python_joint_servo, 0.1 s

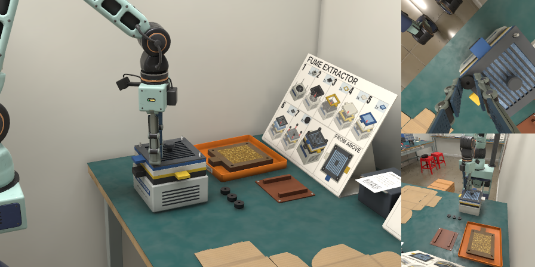R joints -21 14 -24 119 7 49 22, 427 -4 157, 0 0 -100, 49 87 0, 25. Torso joints 325. Base. Camera -48 -1366 806, 37 85 -38, 92 -39 1
arm.servo_j([-0.372, 0.238, -0.426, 2.077, 0.128, 0.847, 0.380])
arm.gripper.move(0.025)
torso.move(0.325)
base.move(0.000, 0.000, 0.000)

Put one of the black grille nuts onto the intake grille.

arm.servo_j([-0.428, 0.248, -0.494, 2.077, 0.167, 0.852, 0.824])
arm.gripper.move(0.016)
